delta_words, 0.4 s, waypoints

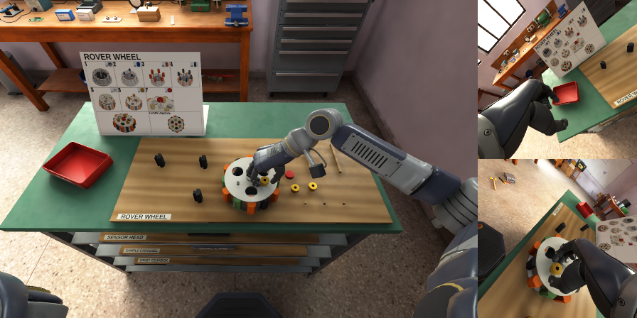R 77 540 340, 1 100 -1, -100 1 -1, 29, tips 14 25 124, 24 68 125, 6 68 125, -10 41 60, -22 40 54. L -498 335 250, 0 100 0, 0 0 -100, 25, tips 15 -19 125, 15 -75 126, 6 -44 75, -10 -40 66, -21 -39 59. Base. Head 0 52. Camera 637, 0 79 61, 100 0 0

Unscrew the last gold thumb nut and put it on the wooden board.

R up 1 tipaway 1 cw 44 open 1t500500500i500501500m500500500r500501503l500500503 L right 0 open 1t500500500i500500500m500500500r500500500l500500500 B500500500 E500500
